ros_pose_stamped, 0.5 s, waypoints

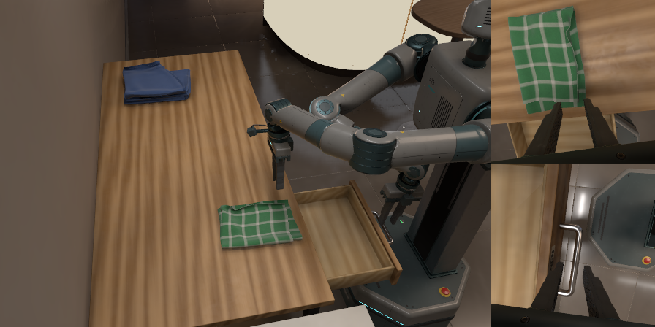R 277 140 762, 14 0 -99, -99 2 -14, 35. L 653 26 922, 0 17 -99, -4 -98 -17, 39. Base. Camera 979 1013 1972, -16 -71 -68, -98 21 0
right_pose: {position: {x: 0.2767, y: 0.1402, z: 0.7619}, orientation: {x: -0.699, y: 0.711, z: -0.048, w: 0.052}}
right_gripper: {position: 0.0353}
left_pose: {position: {x: 0.6532, y: 0.0260, z: 0.9221}, orientation: {x: -0.996, y: 0.021, z: 0.002, w: 0.085}}
left_gripper: {position: 0.0393}
base: {forward: 0.0000, left: 0.0000, turn_left: 0.000}

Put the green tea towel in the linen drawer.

right_pose: {position: {x: 0.2767, y: 0.1402, z: 0.8319}, orientation: {x: -0.705, y: 0.706, z: -0.051, w: 0.047}}
left_pose: {position: {x: 0.6552, y: 0.0256, z: 0.9221}, orientation: {x: -0.996, y: 0.021, z: 0.002, w: 0.085}}
left_gripper: {position: 0.0398}
